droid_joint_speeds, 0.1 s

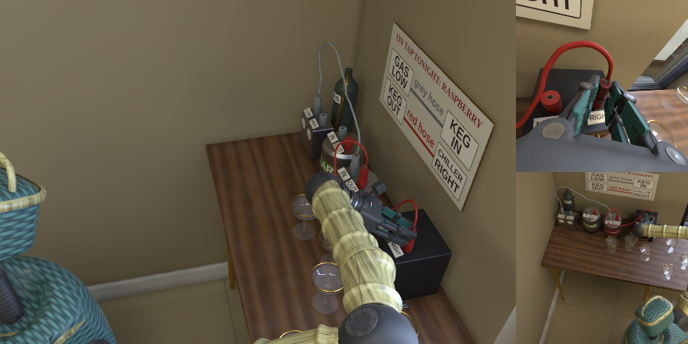R joints 146 49 34 113 -119 -94 113, 747 -497 226, 40 -78 -49, -89 -45 -1, 21. Torso joints 443. Base. Camera -120 -683 1139, 61 43 -66, 58 -82 0

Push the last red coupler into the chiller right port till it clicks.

[-0.02, 0.00, -0.02, 0.00, -0.02, 0.02, 0.03, 1.00, -0.001, 0.000, 0.000, 0.00]
